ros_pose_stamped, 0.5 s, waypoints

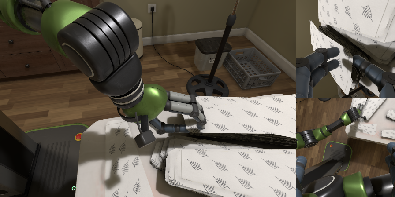R 217 -247 1389, 33 19 -92, 31 -95 -9, 126, tips 0 -75 146, 12 74 147, -12 74 147. L 579 -226 818, 81 -16 -56, -55 11 -83, 20, tips 0 19 145, 12 -18 146, -12 -18 147. Camera 463 -401 1115, 11 66 -75, 99 -17 -1
right_pose: {position: {x: 0.2168, y: -0.2466, z: 1.3891}, orientation: {x: -0.969, y: -0.148, z: -0.183, w: 0.072}}
right_gripper: {position: 0.1261}
right_thumb: {thumb_x: 0.0000, thumb_y: -0.0748, thumb_z: 0.1456}
right_index: {index_x: 0.0115, index_y: 0.0736, index_z: 0.1467}
right_middle: {middle_x: -0.0115, middle_y: 0.0736, middle_z: 0.1467}
left_pose: {position: {x: 0.5790, y: -0.2263, z: 0.8182}, orientation: {x: -0.562, y: 0.682, z: -0.361, w: 0.298}}
left_gripper: {position: 0.0196}
left_thumb: {thumb_x: 0.0000, thumb_y: 0.0188, thumb_z: 0.1453}
left_index: {index_x: 0.0115, index_y: -0.0182, index_z: 0.1462}
left_middle: {middle_x: -0.0115, middle_y: -0.0176, middle_z: 0.1467}

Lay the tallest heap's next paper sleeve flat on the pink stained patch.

right_pose: {position: {x: 0.2168, y: -0.2465, z: 1.3891}, orientation: {x: -0.969, y: -0.148, z: -0.184, w: 0.072}}
left_pose: {position: {x: 0.5860, y: -0.2278, z: 0.8192}, orientation: {x: -0.561, y: 0.680, z: -0.365, w: 0.300}}
left_gripper: {position: 0.0178}
left_thumb: {thumb_x: 0.0000, thumb_y: 0.0163, thumb_z: 0.1454}
left_index: {index_x: 0.0115, index_y: -0.0161, index_z: 0.1463}
left_middle: {middle_x: -0.0115, middle_y: -0.0149, middle_z: 0.1468}
